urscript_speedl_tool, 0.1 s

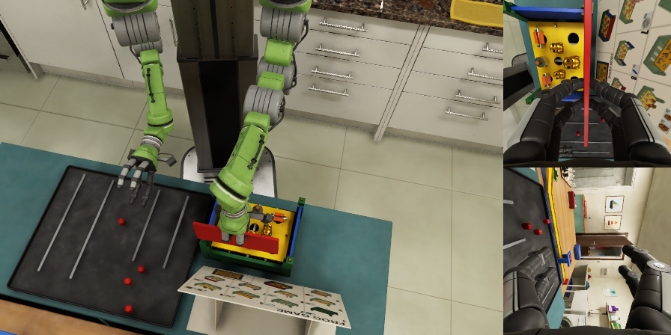R -340 1149 593, -22 7 -97, -2 -100 -7, 105, tips 19 -61 147, 18 61 146, -18 60 147, -18 -60 147. L -40 1113 460, 2 100 0, -23 1 -97, 1, tips 19 8 146, 18 -9 146, -18 -9 146, -18 8 146. Base. Camera 1363, 0 86 51, 100 0 0

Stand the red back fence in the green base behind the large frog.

speedl(in_tool([0.000, 0.000, 0.000, 0.00, 0.00, 0.00]), a=5) # right
rq_move(41) # right
set_thumb([0.000, 0.000, 0.000]) # right
set_index([0.000, 0.000, 0.000]) # right
set_middle([0.000, 0.000, 0.000]) # right
set_ring([0.000, 0.000, 0.000]) # right
speedl(in_tool([0.081, -0.002, 0.053, 0.00, 0.00, 0.00]), a=5) # left
rq_move(255) # left
set_thumb([0.000, 0.000, 0.000]) # left
set_index([0.000, 0.000, 0.000]) # left
set_middle([0.000, 0.000, 0.000]) # left
set_ring([0.000, 0.000, 0.000]) # left
set_base([0.000, 0.000, 0.00])
